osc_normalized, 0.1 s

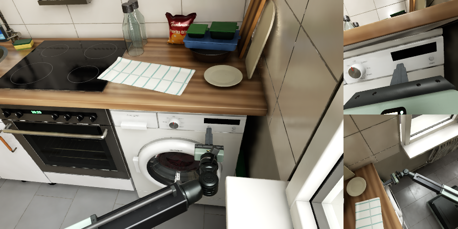R 724 -645 768, 100 2 -5, 1 -100 -1, 0. Camera 40 -630 1510, 72 15 -68, 14 -99 -7

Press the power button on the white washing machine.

[0.036, -0.004, -0.002, 0.000, 0.000, 0.000, 1.00]
